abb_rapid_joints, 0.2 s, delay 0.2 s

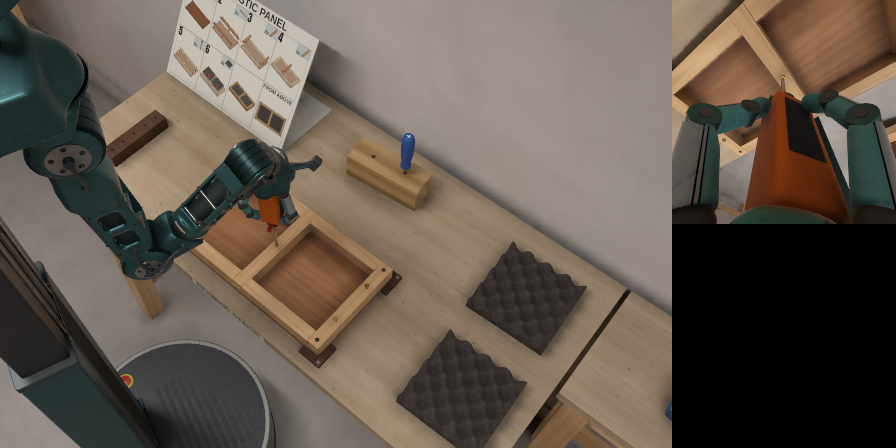R joints 7 0 132 31 -105 142, 376 13 182, -1 -3 -100, -69 -72 3, 39, tips 0 -23 150, 25 14 152, -27 15 151. Torso joints 830. Base. Camera 101 -745 1351, 26 48 -84, 87 -48 0
MoveAbsJ [7.2,0.3,132.1,30.6,-104.5,141.9], vmax, fine, tool0;
g_MoveTo 38.8;
Set_thumb [0.0,-23.4,150.2];
Set_index [25.1,14.5,151.7];
Set_middle [-26.6,15.4,151.2];
Set_torso [829.8];
Set_base [0.0,0.0,0.0];

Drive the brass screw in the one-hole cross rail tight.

MoveAbsJ [7.2,-0.4,130.4,30.3,-102.8,140.9], vmax, fine, tool0;
g_MoveTo 24.1;
Set_thumb [0.0,1.7,136.7];
Set_index [-12.2,-6.7,127.6];
Set_middle [9.4,-5.6,129.1];
